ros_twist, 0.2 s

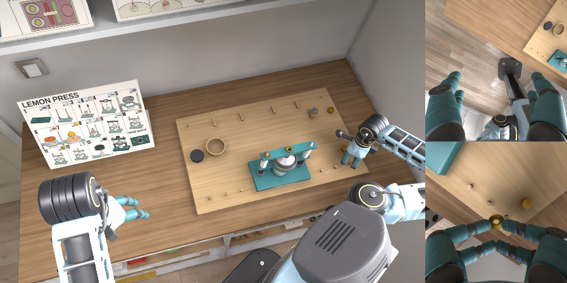R 173 -504 961, -5 -2 -100, 24 -97 1, 13, tips 18 -14 109, 19 15 108, -19 6 108, -19 -7 108. L 412 260 1386, 0 0 -100, 0 -100 0, 112, tips 19 66 131, 19 -66 131, -19 -66 131, -19 66 131. Base. Camera 173 210 2047, 33 -32 -89, -69 -72 0

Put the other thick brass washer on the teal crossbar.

right_twist: {linear: {x: 0.078, y: 0.075, z: 0.127}, angular: {x: 0.00, y: 0.01, z: 0.66}}
right_gripper: {position: 0.000}
right_thumb: {thumb_x: 0.000, thumb_y: 0.000, thumb_z: 0.000}
right_index: {index_x: 0.000, index_y: 0.000, index_z: 0.000}
right_middle: {middle_x: 0.000, middle_y: 0.000, middle_z: 0.000}
right_ring: {ring_x: 0.000, ring_y: 0.000, ring_z: 0.000}
left_twist: {linear: {x: 0.000, y: 0.000, z: 0.000}, angular: {x: 0.00, y: 0.00, z: 0.00}}
left_gripper: {position: 0.112}
left_thumb: {thumb_x: 0.000, thumb_y: 0.000, thumb_z: 0.000}
left_index: {index_x: 0.000, index_y: 0.000, index_z: 0.000}
left_middle: {middle_x: 0.000, middle_y: 0.000, middle_z: 0.000}
left_ring: {ring_x: 0.000, ring_y: 0.000, ring_z: 0.000}
cmd_vel: {linear: {x: 0.000, y: 0.000}, angular: {z: 0.00}}
